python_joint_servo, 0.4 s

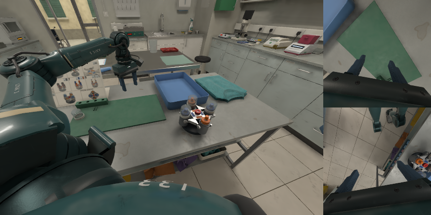R joints 138 46 -107 109 -54 97 -120, 370 -190 332, 0 0 -100, 0 100 0, 110. L joints 113 78 -103 92 -85 99 -79, 422 481 197, 1 0 -100, -100 3 -1, 66. Torso joints 310. Base. Head 35 41. Camera 99 48 486, 62 43 -66, 57 -82 0
right.servo_j([2.405, 0.803, -1.874, 1.898, -0.938, 1.697, -2.095])
right.gripper.move(0.110)
left.servo_j([1.972, 1.369, -1.794, 1.601, -1.489, 1.725, -1.374])
left.gripper.move(0.066)
torso.move(0.310)
base.move(0.000, 0.000, 0.000)
head.move(0.610, 0.714)

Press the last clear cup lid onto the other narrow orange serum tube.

left.servo_j([1.972, 1.565, -1.750, 1.547, -1.577, 1.780, -1.620])
head.move(0.609, 0.714)
